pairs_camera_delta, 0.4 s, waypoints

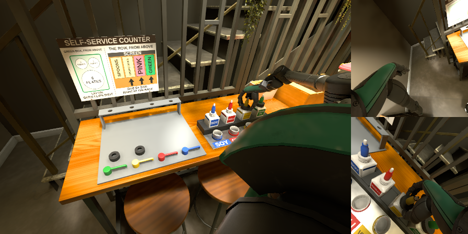R 365 -58 782, -1 81 59, -54 -50 68, 40, tips 15 19 124, 24 74 125, 6 74 125, -10 40 66, -21 39 60. L -492 61 -111, -1 81 59, 71 42 -57, 96, tips 15 12 123, 21 -106 124, 4 -106 125, -13 -107 122, -28 -104 102. Base. Head -45 36. Camera 524, 1 -81 -59

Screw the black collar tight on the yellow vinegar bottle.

R: position x=-1 y=-1 z=+0 rotation rx=+0.4 ry=-6.1 rz=-4.3 grip=-18 thumb thumb_x=+0 thumb_y=+2 thumb_z=+0 index index_x=+0 index_y=-3 index_z=+0 middle middle_x=+1 middle_y=-2 middle_z=+0 ring ring_x=+0 ring_y=+0 ring_z=-1 little little_x=+0 little_y=+0 little_z=+0 | L: position x=+0 y=+0 z=+0 | base forward=+0 left=+0 turn_left=+0.0
